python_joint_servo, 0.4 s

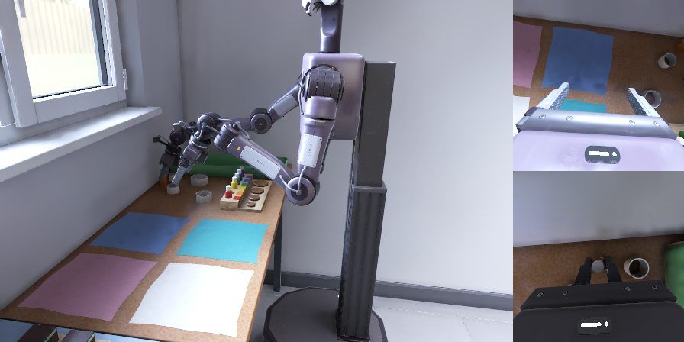R joints 48 -1 -10 35 -5 -58 15, 747 -174 45, 41 -1 -91, -2 -100 0, 25. L joints 5 5 -12 119 3 -93 9, 528 172 185, 50 -1 -87, 0 -100 1, 110. Torso joints 770. Base. Camera 109 1301 606, 14 -94 -33, -99 -15 1
right.servo_j([0.840, -0.017, -0.173, 0.607, -0.089, -1.017, 0.254])
right.gripper.move(0.025)
left.servo_j([0.082, 0.093, -0.204, 2.072, 0.059, -1.620, 0.164])
left.gripper.move(0.110)
torso.move(0.770)
base.move(0.000, 0.000, 0.000)

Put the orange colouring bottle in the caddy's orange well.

right.servo_j([0.835, -0.015, -0.171, 0.631, -0.092, -1.040, 0.255])
right.gripper.move(0.022)
